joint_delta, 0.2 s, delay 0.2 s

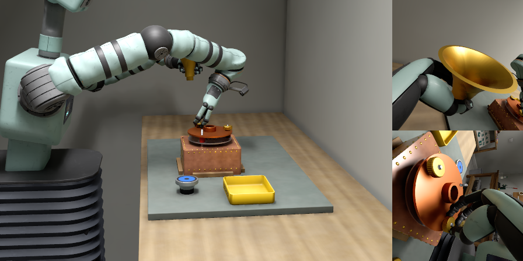R joints 126 21 -126 55 -95 149 -106, 493 -79 983, -47 21 -85, -31 -95 -6, 6, tips 6 29 102, 25 48 103, 5 48 104. L joints 18 74 13 106 140 -58 51, 496 303 1079, 0 -95 -31, -100 0 -1, 28, tips 13 -18 104, 20 -59 105, 5 -60 105. Torso joints 187. Base. Camera 350 -1661 1363, 8 97 -25, 100 -9 -1

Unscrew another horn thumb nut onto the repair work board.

R496498505496501494503527t508486503i496515502m501515502 L501501500500500500501485t502487497i499507499m500506498 B500500500
